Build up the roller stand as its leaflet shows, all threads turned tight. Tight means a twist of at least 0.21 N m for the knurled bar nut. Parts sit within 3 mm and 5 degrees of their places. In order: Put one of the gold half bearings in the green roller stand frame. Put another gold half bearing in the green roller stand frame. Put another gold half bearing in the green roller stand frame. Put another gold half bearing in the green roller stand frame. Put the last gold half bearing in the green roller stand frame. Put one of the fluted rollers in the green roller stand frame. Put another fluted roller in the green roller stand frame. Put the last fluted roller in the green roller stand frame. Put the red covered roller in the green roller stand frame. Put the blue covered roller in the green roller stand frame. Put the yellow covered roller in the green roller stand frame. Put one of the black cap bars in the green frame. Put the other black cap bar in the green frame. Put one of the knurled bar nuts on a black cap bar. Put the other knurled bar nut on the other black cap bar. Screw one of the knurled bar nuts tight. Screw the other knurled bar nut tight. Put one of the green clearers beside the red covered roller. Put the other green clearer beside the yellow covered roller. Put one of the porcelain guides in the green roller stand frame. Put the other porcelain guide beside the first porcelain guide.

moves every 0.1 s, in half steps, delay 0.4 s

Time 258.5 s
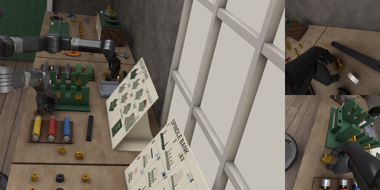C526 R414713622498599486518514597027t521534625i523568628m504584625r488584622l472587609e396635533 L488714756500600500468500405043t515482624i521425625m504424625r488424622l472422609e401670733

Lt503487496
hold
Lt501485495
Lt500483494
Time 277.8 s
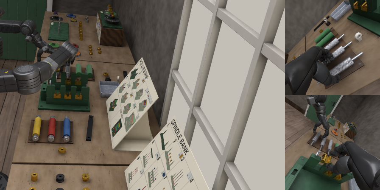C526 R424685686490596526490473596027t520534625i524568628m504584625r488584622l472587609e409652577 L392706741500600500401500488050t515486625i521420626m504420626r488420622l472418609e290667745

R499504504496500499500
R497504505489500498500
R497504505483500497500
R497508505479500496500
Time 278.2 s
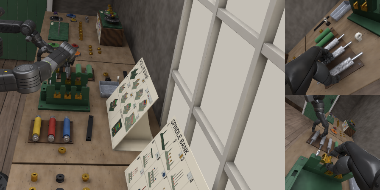C526 R424686686491596525494474596027t520534625i524568628m504584625r488584622l472587609e409652577 L392706741500600500401500488050t515486625i521420626m504420626r488420622l472418609e290667745

R497508505481500496500
R496508503485500497500
R498504500489500498500
hold
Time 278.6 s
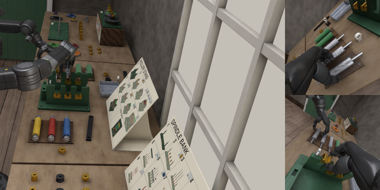C526 R424688687492598519493481598028t521533625i524567628m504584625r488584622l472587609e408650581 L392706741500600500401500488050t515486625i521420626m504420626r488420622l472418609e290667745

hold
hold
R498514498 L496506499t500495500i500505500m500505500r500505500l500504500
R498532498502500502500e504514499 L492516500500498502500t501490498i500505499m500503499
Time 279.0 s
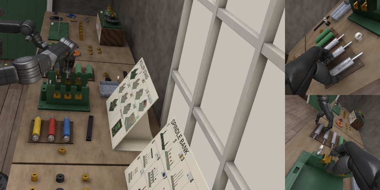C526 R424690687494600507493493599028t521533625i524568628m504584625r488584622l472587609e406647586 L392706741500600500401500488050t515486625i521420626m504420626r488420622l472418609e290667745

R498544498 L494524499t500499500i500502500m500502500r500502500l500501500
R498544498 L498526498500500500500t500495499i500504499m500502499r500501500l500501500
R498536498e506534501 L500524498t501485497i499509499m500506499
R498528498e504532501 L498518498t500498500i500501500m500501500
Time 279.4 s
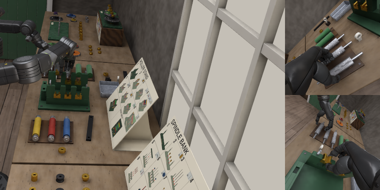C526 R424691687495600507493493600028t521533625i524567628m504584625r488584622l472587609e406647586 L391706741500600500401500488048t515485625i521421626m504422626r488421622l472419609e290667745

R498514498e502520502 L498508498t499506501i500497501
Lt499511502
Lt500505500
L500498498
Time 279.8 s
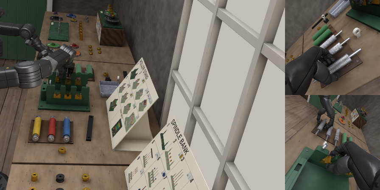C526 R424700687494600507493492599028t520533625i524567628m504584625r488584622l472587609e407652586 L391712741500600500401500488033t516475623i521428625m504426624r488424622l472422609e289667744

Li500499500
hold
Rt501501500i499492499 Lt500495501i500506500m500505501r500506500l500505500
Rt500499500i500499500 Lt500489500i500512500m500511500r500512500l500511500
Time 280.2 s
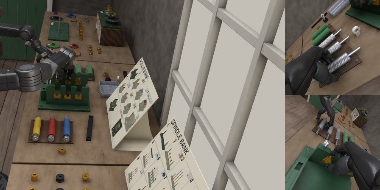C526 R423702687494600507493492599027t520533625i524567628m504584625r488584622l472587609e408655585 L391713741500600500401500488041t515481624i521426626m504425625r488424622l472422609e288667744

Ri500501500m500501500r500501500l500501500 Lt500489500i500512500m500512500r500512500l500512500
Rt500500499i500502500m500502500r500502500l500502500 Lt500496500i500507500m500506500r500506499l500505500
Rt500499500i500502500m500503500r500503500l500502500 Lt500501500i500503499m500501500l501505500
Rt500498500i500503499m500504500r500504500l500502499 Lt501484495i500510497m500503498r500503499l501505500
Rt498487500i499508498m500508500r500508500l500507497 Lt503468488i499517494m500507497
Rt497483499i498513498m500511500r500511500l500508497 Lt504462483i499520492m500510495r500504499
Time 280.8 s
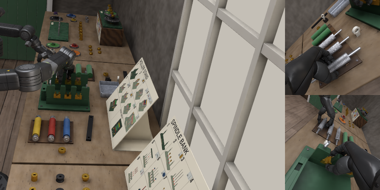C526 R423702687494600507493492599030t520531626i524568628m504584625r488585622l472587609e408655585 L391713741500600500401500488024t515473624i521434626m504434626r488434622l472432609e289667744

Rt496487499i498509498m500507500r500507500l500507497 Lt504465484i499521492
Ri499503499m500502500r500502500l500505498 Lt504466485i499522492m501511496r501505499l500502500
R500490498m500498500r500498500l500501500 L500494498t503468486i499521492
R500478498i499498500m500496500r500496500l500499501 L500484498t502470488i499520493m500510497r500504499
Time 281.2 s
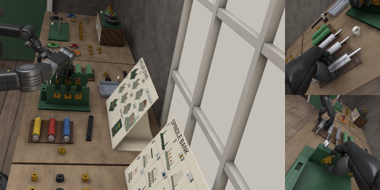C526 R423702687494600507493492599039t520527626i523573627m504590626r488590622l473589609e408655585 L391713741500600500401500488021t515472624i521436626m504435625r487436622l473438609e288667744

R500464498t499500500m500495500r500496500l500497501 L498470498t501473490i499518494m500509497l500502499
R497454496m500495500r500496500l500496502 L498456498t501475491i499517495m500508497
R497438496500502500500m500496500r500496500l500497501 L507446493500500500500t500478492i499516495m501507497
R499426496500506500500m500496500r500495500l500498501 L522434486500500502500t500480493i499514495r501503499
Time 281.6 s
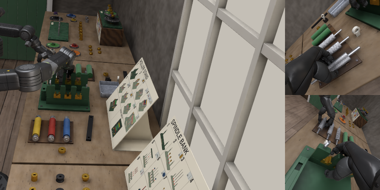C526 R423701687494600507493492599059t516515625i522581626m504596626r488596622l472597606e408655585 L391713741500600500401500488020t516471624i521435626m504436625r488436622l473440610e288667744

R501422484500516500500m500496500r500495500l500497501e488444488 L538434474499500504500t500481494i500513496m500506498r501502499e560486539
R502426457498526498500m500495500r500495500l500497501e488428458 L552440464499500504500t499482495m500505498l500499500e582488547
R503440432498534498500m500495500r500496500l499499500e487430429 L561450456499500504500t500479494e597486549
R504462414498538498500m500496500r500496500l500497500e484438414 L566456451501500506500t500479493r500501500e607486547
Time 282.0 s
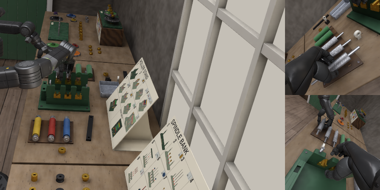C526 R423692687494600507493492599055t515514625i521579626m504590626r488591622l473592608e407651586 L391706741500600500401500488021t516471624i521435626m504436626r487437622l473441609e289666745

R504484404498538500500m500496500r500496500l500495500e480444408 L566460449501500506500e615492539
R505500399498536500500m500497500r500496500l500497500e475452411 L565464447e618502531
R506504401498536498500l500497500e468454419 L563464445499500504500
R504512404498538498500l500498500e463458426 L558466440499500504500t501478493i499513496m500506497r500503499
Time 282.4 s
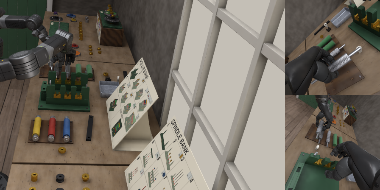C526 R424678680496600507510493599052t515514625i521579626m504584626r488585622l473588609e405637577 L401695735496600499401496488021t515473624i522436626m504436625r488436621l473441609e305663754

R504516404496538501500e463464432 L553466435499500504500
R506520403496536501500e460466440 L546468430501500504500
R506522403496536501500e457466445 L541470425501500504500
R504526406498538500500 L534472422499500506500
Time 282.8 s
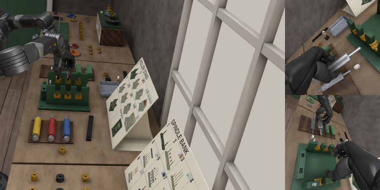C526 R426677660498600507537494593050t515515625i521579626m504580626r488580622l472584609e399626557 L415688724492600499401492488021t515472624i522436626m504436626r488436622l473440609e330662761

R505526407498538500500 L525474420t501477492i499514496m500507498
R505530407496538501500 L514476414501500504500
R505532407496536501500e467488464 L502480412501500504500
R505534407496536501500 L493484412499500506500e576482459
